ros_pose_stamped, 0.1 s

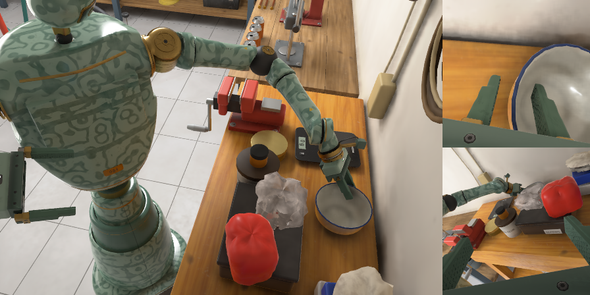R 384 -112 364, 23 94 -26, 91 -30 -28, 110. L 560 576 60, 63 20 -75, 49 -85 19, 39. Camera 881 -85 878, -59 37 -72, 53 85 1
right_pose: {position: {x: 0.3836, y: -0.1122, z: 0.3638}, orientation: {x: -0.689, y: -0.393, z: -0.419, w: 0.442}}
right_gripper: {position: 0.1100}
left_pose: {position: {x: 0.5597, y: 0.5760, z: 0.0603}, orientation: {x: -0.896, y: -0.272, z: -0.351, w: 0.003}}
left_gripper: {position: 0.0388}

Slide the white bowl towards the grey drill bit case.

right_pose: {position: {x: 0.3835, y: -0.1123, z: 0.3637}, orientation: {x: -0.689, y: -0.393, z: -0.419, w: 0.442}}
left_pose: {position: {x: 0.5607, y: 0.5761, z: 0.0574}, orientation: {x: -0.895, y: -0.274, z: -0.352, w: 0.004}}
